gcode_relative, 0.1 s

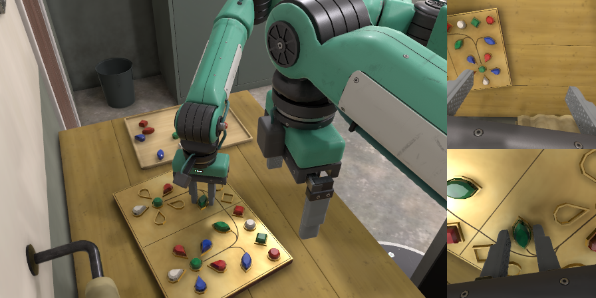R 610 -135 836, 0 0 -100, 93 -37 0, 27. L 536 128 1115, 0 0 -100, 0 100 0, 110. Camera 692 427 1465, -17 -74 -65, -97 22 0

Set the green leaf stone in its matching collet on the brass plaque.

T1 G91 G1 X0.0 Y0.0 Z0.0 A0.0 B0.0 C0.0 S27.4
